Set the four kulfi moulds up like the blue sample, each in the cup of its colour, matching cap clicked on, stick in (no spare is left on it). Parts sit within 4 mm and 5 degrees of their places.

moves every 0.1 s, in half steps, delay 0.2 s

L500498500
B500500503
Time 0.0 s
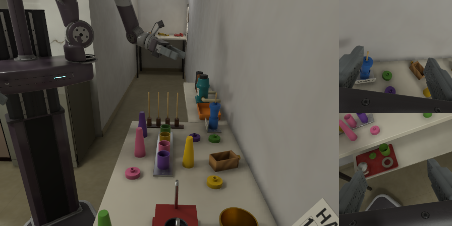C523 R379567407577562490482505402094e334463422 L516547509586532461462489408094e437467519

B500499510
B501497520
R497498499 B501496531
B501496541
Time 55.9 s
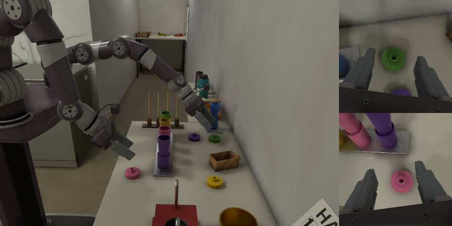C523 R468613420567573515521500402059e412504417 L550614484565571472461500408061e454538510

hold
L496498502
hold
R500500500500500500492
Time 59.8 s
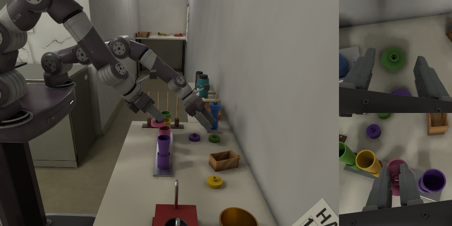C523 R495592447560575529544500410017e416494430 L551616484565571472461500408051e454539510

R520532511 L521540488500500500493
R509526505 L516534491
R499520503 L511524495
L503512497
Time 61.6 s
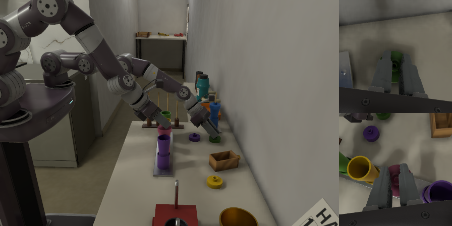C523 R500599449562573529543500410017e423501431 L556625481565570472461500408016e456557509

hold
hold
R496516500
R496504500498500505518
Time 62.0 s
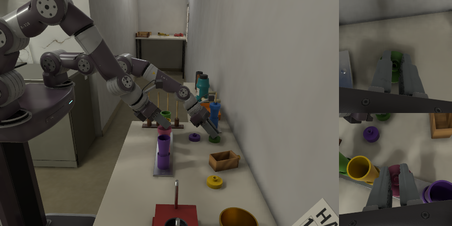C523 R500599450562573530543499410017e423502431 L556625481565570472461500408016e456557509

R498500501
hold
hold
R496498500 L496500500
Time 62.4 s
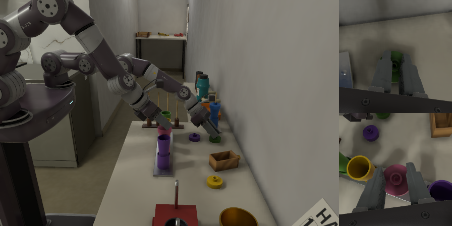C523 R500599449561574529543500410034e422501431 L557625481565570472461500408016e456557509

R493482499 L496484500
R494462496 L494462501500502500500
R500454485 L484430503
R510462469501500497508 L467412504500504500500
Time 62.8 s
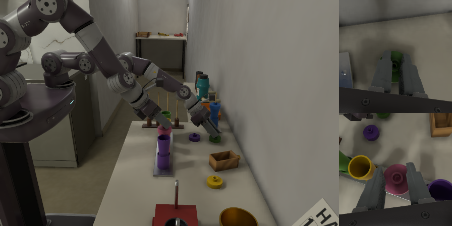C523 R499596449560574529543500410035e420498431 L556622481565571472460500408016e456552509

R535492445502500495500 L448404506501508502500
R560522423503500492510 L433404508499508503500
R573536413503500492500 L417416511499510503500
R574536410502500490506 L402430511501512502500
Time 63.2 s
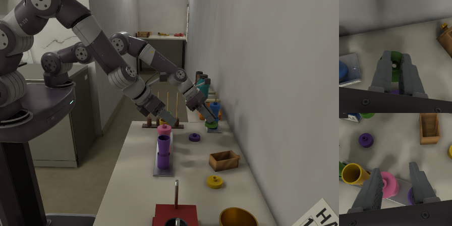C523 R507594438562572530544500410050e425500424 L547602482564570469457500410016e450528510

R572536411504504489500 L390446514500512500500
R568536413504506489504 L380462516500510500500
R562538422502512490500e528544470 L378478517501510502500e419450519
R553538433500520491500 L380490516499510503500
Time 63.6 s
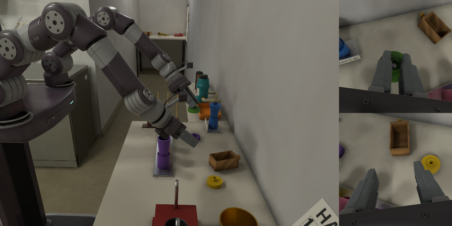C523 R525603417568567531542500409060e436514413 L522590485562570464450501414016e435507514

R539538454502530495500 L388498515499510503500
R527536473501536497500 L403500513501508502500
R519536489498528501500 L430504509501506502500
R514532498496516502500 L457506506
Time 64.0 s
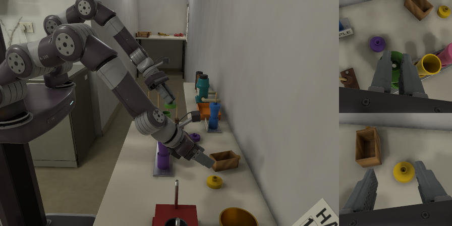C523 R533612409574565517522501402060e442523410 L500589487560570461445501417016e418500517

R509520500 L480506504501504502500
L492502501
R498498501500500500500
hold
